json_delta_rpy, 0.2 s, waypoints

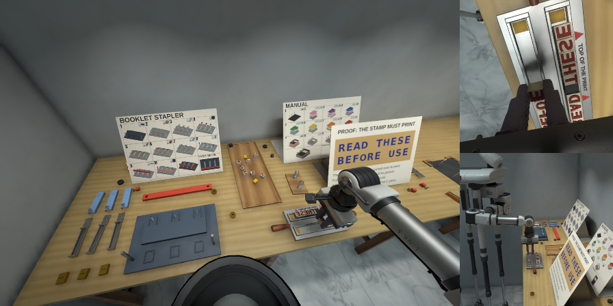R 520 -289 867, 0 0 -100, 97 23 0, 19. Base. Camera 252 7 1416, 72 6 -69, 8 -100 0

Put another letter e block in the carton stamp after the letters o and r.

{"arm": {"position": {"x": -2.0, "y": -2.4, "z": 0.3}, "rotation": {"roll": 0.0, "pitch": -0.2, "yaw": 1.2}, "grip": 0.00}, "base": {"forward": -0.1, "left": -0.1, "turn_left": 0.0}}
